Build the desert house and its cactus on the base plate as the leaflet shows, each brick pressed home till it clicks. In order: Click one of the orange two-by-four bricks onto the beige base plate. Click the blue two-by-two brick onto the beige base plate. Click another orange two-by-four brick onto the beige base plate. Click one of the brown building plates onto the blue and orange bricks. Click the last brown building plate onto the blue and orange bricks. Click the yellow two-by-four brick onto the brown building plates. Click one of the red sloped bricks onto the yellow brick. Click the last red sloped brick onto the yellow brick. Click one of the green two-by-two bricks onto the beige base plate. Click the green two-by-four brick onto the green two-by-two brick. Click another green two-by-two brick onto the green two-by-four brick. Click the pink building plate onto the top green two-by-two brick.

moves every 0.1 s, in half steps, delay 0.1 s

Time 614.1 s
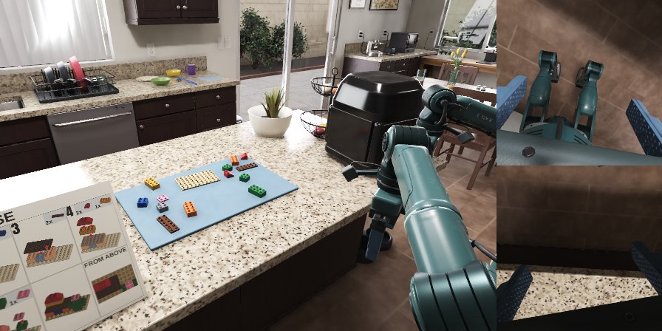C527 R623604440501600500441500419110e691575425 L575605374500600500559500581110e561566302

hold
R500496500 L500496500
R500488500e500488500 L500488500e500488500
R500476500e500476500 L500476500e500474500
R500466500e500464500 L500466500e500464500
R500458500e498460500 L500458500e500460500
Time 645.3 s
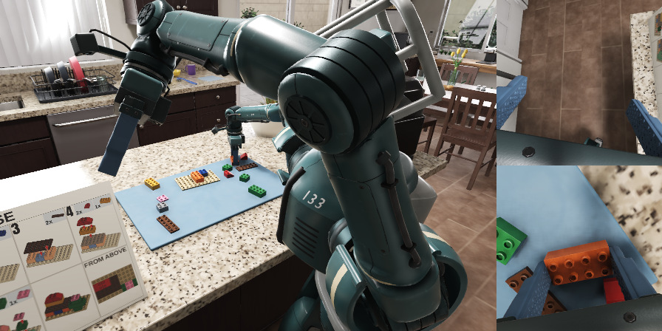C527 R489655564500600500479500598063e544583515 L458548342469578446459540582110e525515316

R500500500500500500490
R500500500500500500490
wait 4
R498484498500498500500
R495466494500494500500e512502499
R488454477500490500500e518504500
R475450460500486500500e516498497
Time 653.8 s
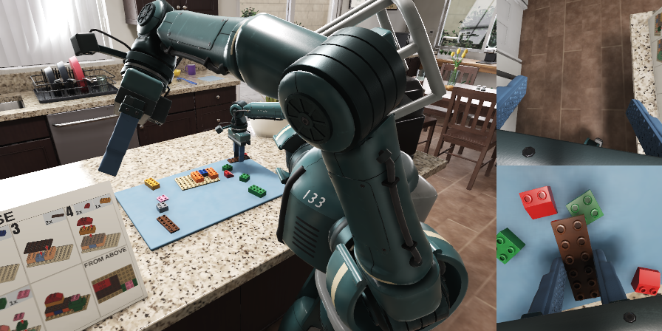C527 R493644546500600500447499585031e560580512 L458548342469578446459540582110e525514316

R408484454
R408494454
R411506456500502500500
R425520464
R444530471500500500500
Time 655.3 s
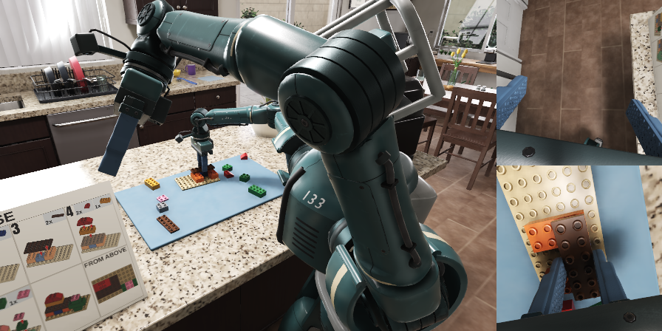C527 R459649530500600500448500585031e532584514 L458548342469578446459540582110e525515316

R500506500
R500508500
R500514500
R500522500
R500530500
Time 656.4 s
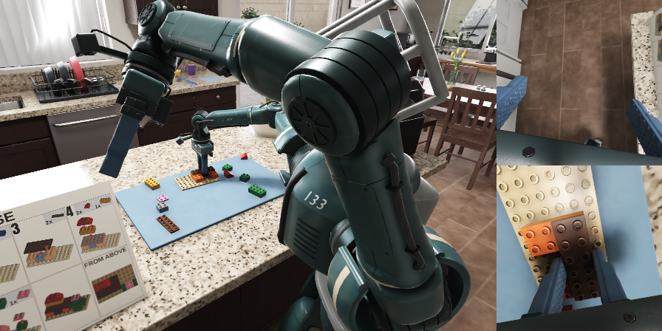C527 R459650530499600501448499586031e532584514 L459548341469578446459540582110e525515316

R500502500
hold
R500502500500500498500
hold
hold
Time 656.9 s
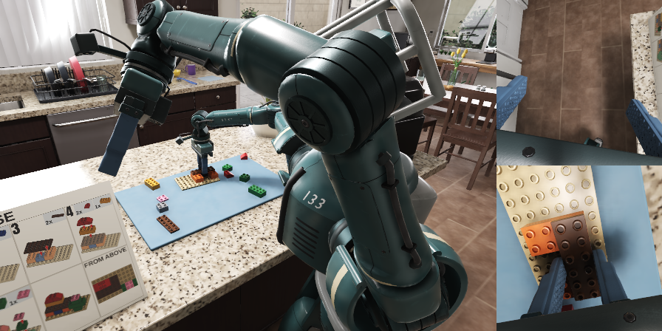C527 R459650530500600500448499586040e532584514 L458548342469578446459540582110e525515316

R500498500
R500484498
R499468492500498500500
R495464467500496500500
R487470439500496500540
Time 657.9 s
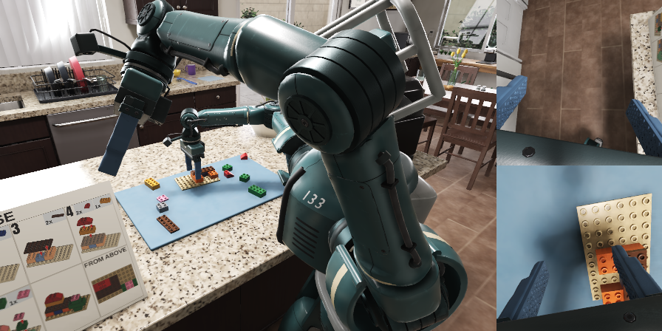C527 R453641501500600500442500582079e527584513 L458548342469578446459540582110e525515316

R480502404500494500500
R480504404500494500500
R478506404500494500500e447502484 Le500498500
R478508404498494500500
R478508404498494500500
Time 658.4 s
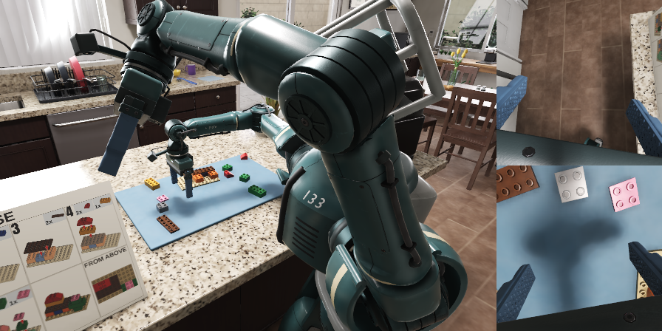C527 R447642477500600501438499579104e517586511 L458548342469578446459540582110e525515316

R482516408500492500500
R481518414500494500500
R484520426500496500500
R487522443500496500500
R491522463498496500500
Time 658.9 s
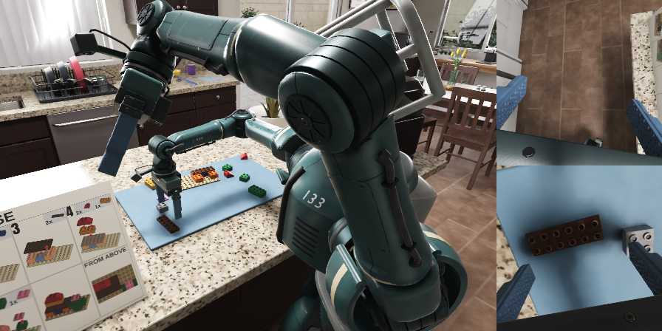C527 R442647454500600501434499575104e501588503 L458548342469578446459540582110e525514316

R496520480
R499512492
hold
hold
R500512500500498500500
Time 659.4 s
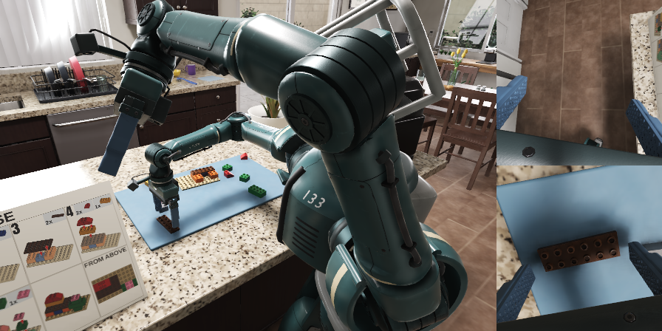C527 R442650450500600500433500574104e498590501 L458548342469578446459540582110e525514316

R500522500
R500526500500498500500
R500526500
R500518500
R500508500
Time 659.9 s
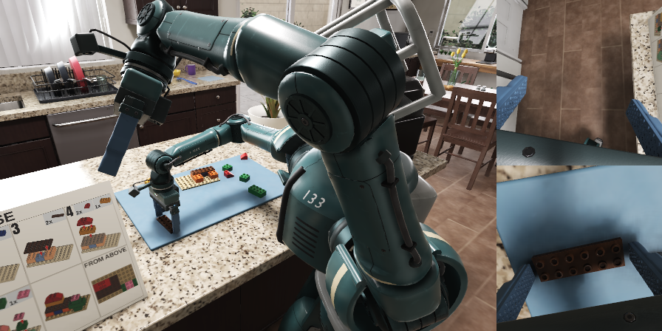C527 R442656450500600500432500573104e497592500 L458548342469578446459540582110e525514316

R500502500
hold
R500500500500500500460
R500500500500500500460
R500500500500500500460
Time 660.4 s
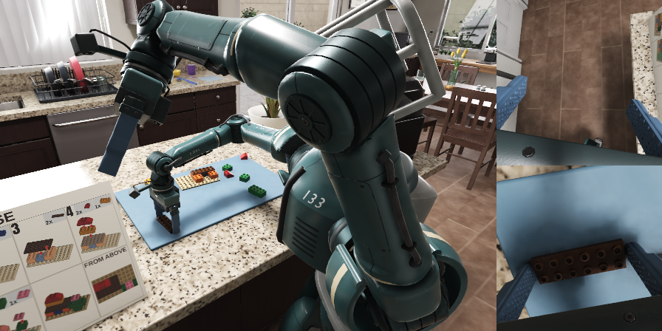C527 R442657450500600500432500573096e497592500 L458548342469578446459540582110e525514316

R500500500500500500490
R500500500500500500490
R500500500500500500490
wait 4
R502484504500510500500
R503466510500520500500
R508458523500526500500
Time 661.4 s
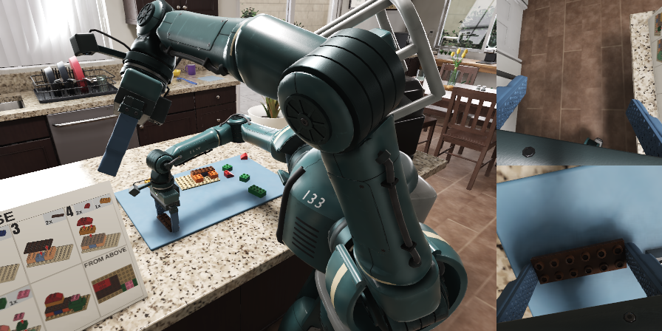C527 R442653451500600500438500578095e498591501 L458548342469578446459540582110e525514316

R513462537500532500500
R514468545500536500500
R514472547500536498500
R516476550500534498500
R516480553500534500500
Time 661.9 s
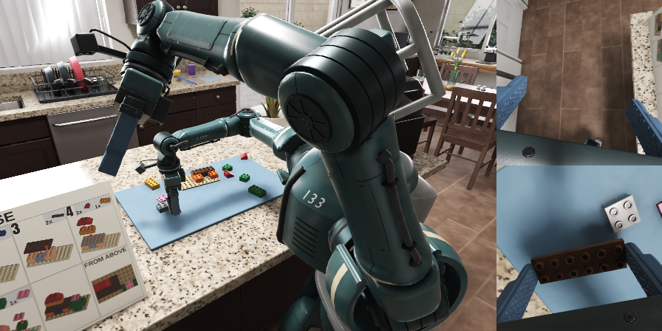C527 R445645462500600500463500593095e506588506 L458548342469578446459540582110e525514316

R518484554500536500500
R518486554500536500500
R515488555502536500500
R515490555502534498500
R515490555500534498500
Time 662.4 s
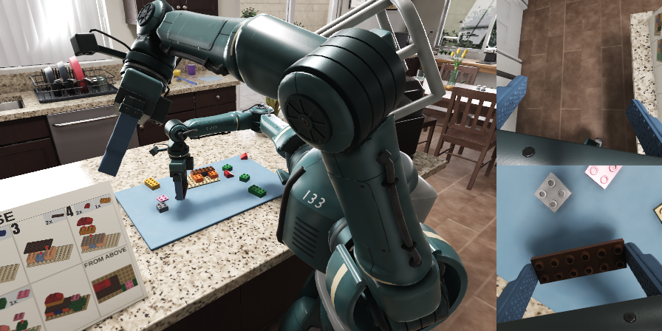C527 R450640478500600500500500600095e518586511 L458548342469578446459540582110e525514316

R517492556500536500500
R517494556500536500500
R518496554500534500500
R518496554500534500500
R515498555500536500500
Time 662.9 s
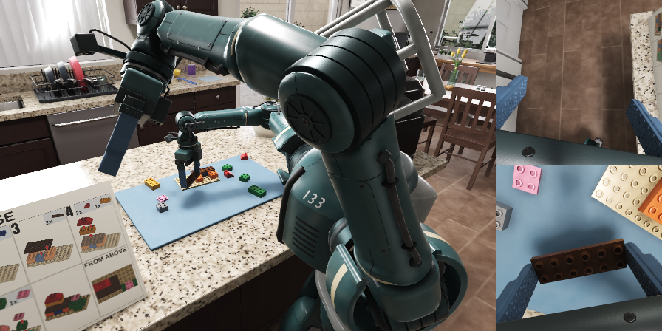C527 R455639494500600500534500594095e528584513 L458548342469578446459540582110e525514316

R515500557500536500500
R517502556502534500500
R518502554502534500500
R517504556500536500500e522500504
R517510556500536500500e520502504
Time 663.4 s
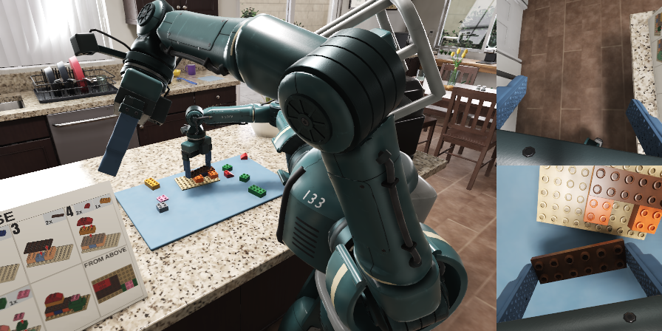C527 R459639508500600500561500579095e534583514 L458548342469578446459540582110e525514316

R516514553500534500500e518502504
R514522549500534500500
R512528543500534500500
R508528527500524500500
R505524510502514500500
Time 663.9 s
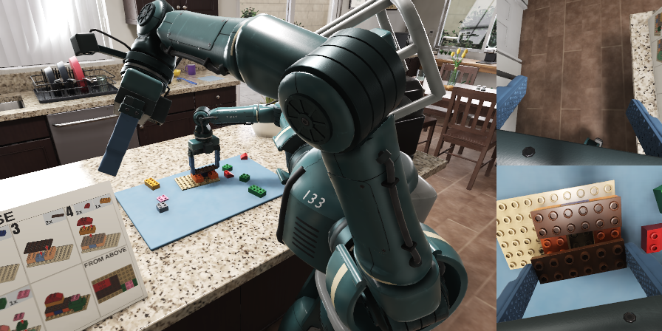C527 R463645521500600500584500555095e538583514 L458548342469578446459540582110e525514316

R502516504
R500506500500502500500
hold
R500500500
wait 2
R496504502
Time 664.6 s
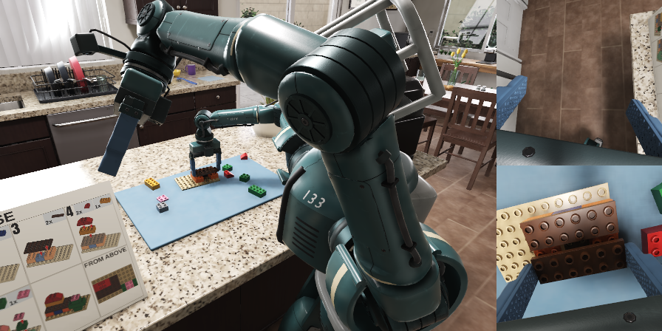C527 R464647522500600500585500552095e538583514 L458548342469578446459540582110e525514316

R494506505
R496506504
R498506502
R500506500
R500508500
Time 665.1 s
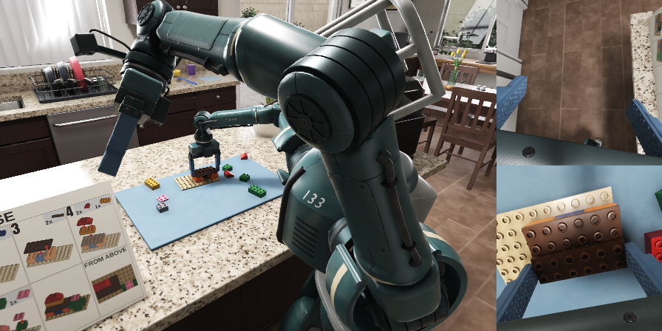C527 R463649522500600500585500552095e537583514 L458548342469578446459540582110e525514316

R500512500
R500518500
R500524502
R500530502
R500526502500500498500
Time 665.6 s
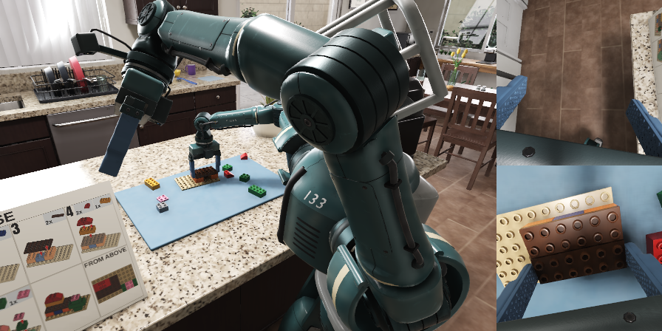C527 R463650522500600500585500552095e537583514 L459548341469578446459540582110e525514316

hold
hold
R500514500
R500504500500500498510
R500502500
hold
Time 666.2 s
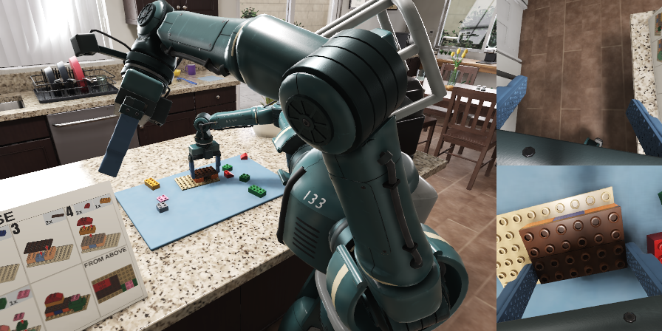C527 R463650522501600501585499552105e537583514 L458548342469578446459540582110e525515316

hold
R500496500
R498482500
R492466499500498502500
R465458491502494502500
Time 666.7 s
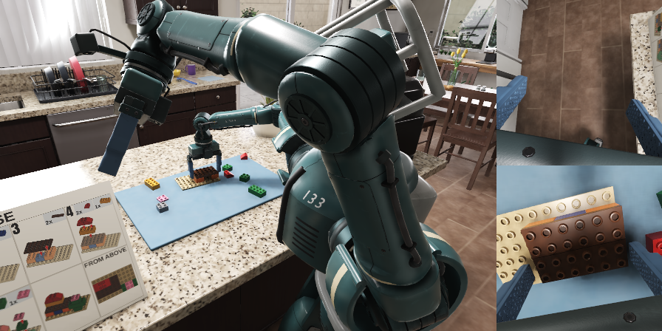C527 R463649522501600501585499552105e537583514 L458548342469578446459540582110e525514316

R435460483506490502460
R414472477506488504460
R404484476506488504460
R400492476506488504460
R398498473506486504462e408506468
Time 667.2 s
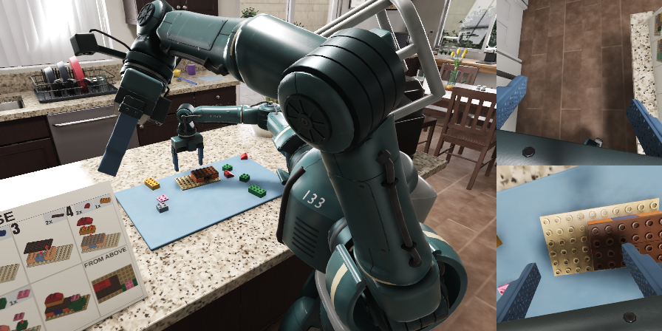C527 R442640517497600505580500560082e516586510 L458548342469578446459540582110e525514316

R398504473506486504500e411500460
R402510476505488506500e415502455
R417518479505490506500e429510456
R435524485506492504500
R460526493504494504500
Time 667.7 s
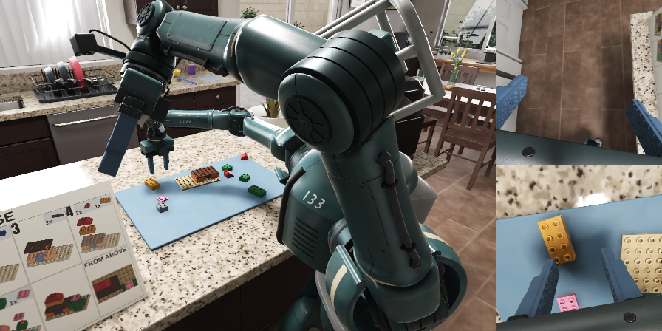C527 R416642511492599509572500569048e494587498 L458548342469578446459540582110e525514316

R480524496502496502500
R492516499502498502500
hold
hold
hold
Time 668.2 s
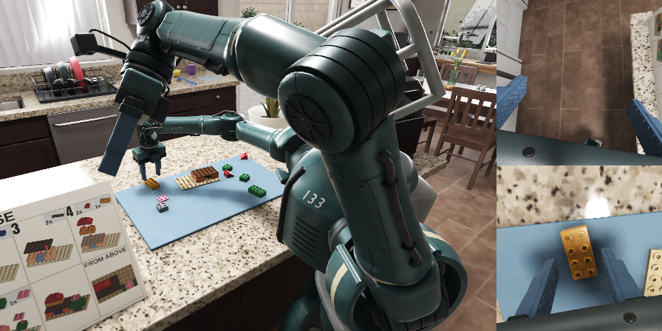C527 R412646510490599510571500571048e492589497 L458548342469578446459540582110e525514316

hold
R498510500500498500500
R498520500500496500500
R500528500
R500528500
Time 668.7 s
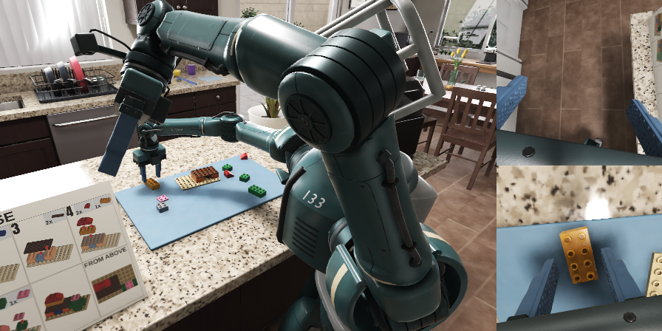C527 R412649510490599510569500572048e492590497 L458548342469578446459540582110e525514316

R500524500
R500518500
R500512500
R500506500
hold
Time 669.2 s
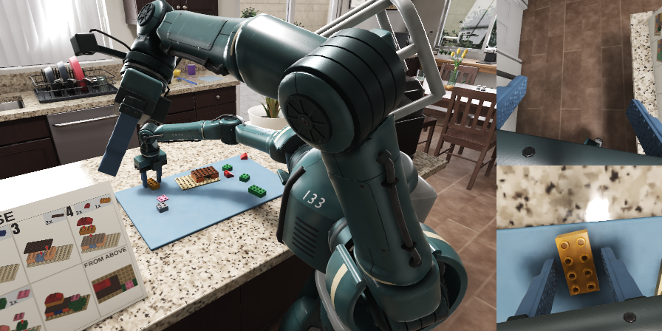C527 R412655510490599510569500572048e492592496 L458548342469578446459540582110e525514316

R500500500500500500460
R500500500500500500460
R500500500500500500460
R500500500500500500466
hold
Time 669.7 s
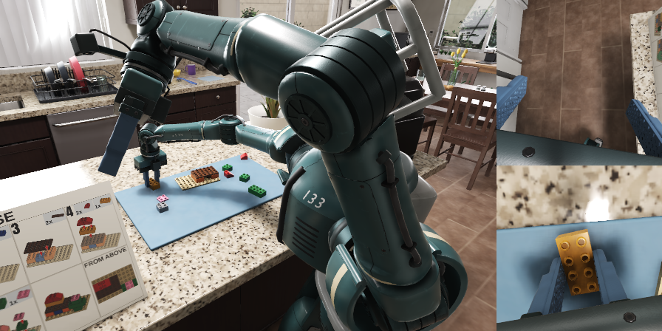C527 R412655510490599510569500572031e492592496 L458548342469578446459540582110e525514316

hold
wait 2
R504484500500492500500
R510468503500482500500
R523462508500474500500
R537464509500468500500
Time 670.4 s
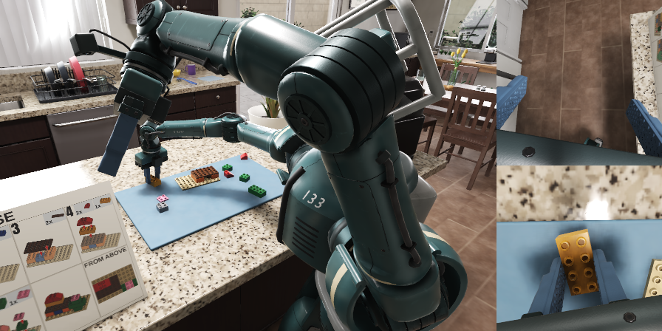C527 R413650510489599509562500578030e494590498 L458548342469578446459540582110e525514316

R545470512500466500500
R549476514500466500500
R551480514498466500500
R551482514498466500500
R551486514500466500500
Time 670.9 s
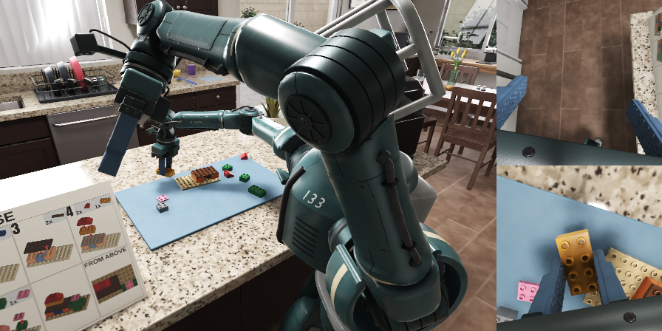C527 R427643514486599505534500594030e508587507 L458548342469578446459540582110e525514316

R553488514500468500500
R553490514500468498500
R553492514500466498500
R553494514500466500500
R555494515500466500500
